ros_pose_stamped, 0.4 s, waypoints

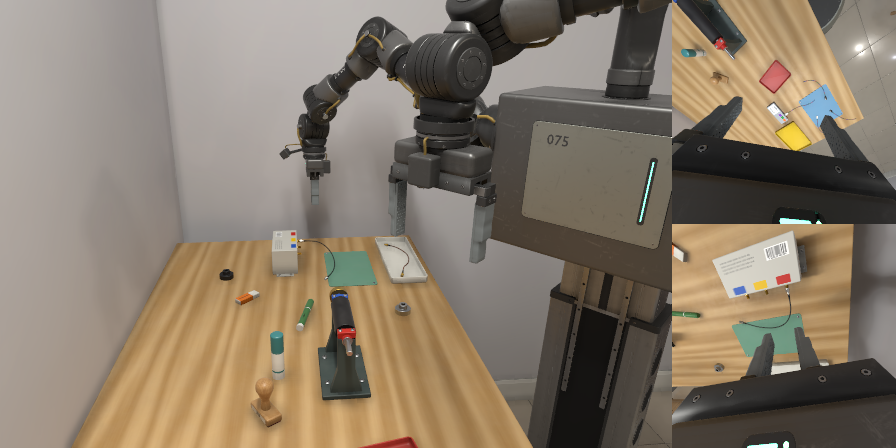R 19 -772 175, 10 12 -99, -64 -75 -16, 30. L 451 -74 387, 0 0 -100, 0 100 0, 110. Base. Camera 964 261 635, -66 -66 -36, -71 71 0
right_pose: {position: {x: 0.0185, y: -0.7716, z: 0.1745}, orientation: {x: -0.936, y: 0.343, z: -0.029, w: 0.072}}
right_gripper: {position: 0.0298}
left_pose: {position: {x: 0.4512, y: -0.0736, z: 0.3866}, orientation: {x: 0.000, y: -1.000, z: 0.000, w: 0.001}}
left_gripper: {position: 0.1100}
base: {forward: 0.0000, left: 0.0000, turn_left: 0.000}

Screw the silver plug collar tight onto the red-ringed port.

finished: true
